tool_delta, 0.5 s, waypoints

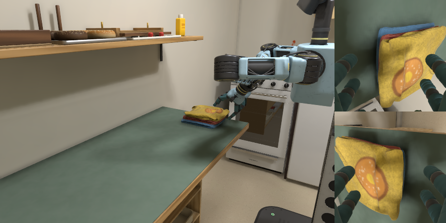R 353 406 1337, -52 81 26, 70 58 -43, 86, tips 19 -52 132, 19 50 132, -19 50 132, -19 -50 132. L 295 406 1241, -45 81 38, -70 -58 42, 85, tips 19 52 132, 19 -49 132, -19 -50 132, -19 50 132. Base. Camera 1315, 0 32 95, 100 1 0

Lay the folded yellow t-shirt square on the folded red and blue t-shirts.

R498471480491500500526t500486499i500516499m500516499r500484499 L499529481509500499526t500514499i500484499m500484499r500516499 B500500500
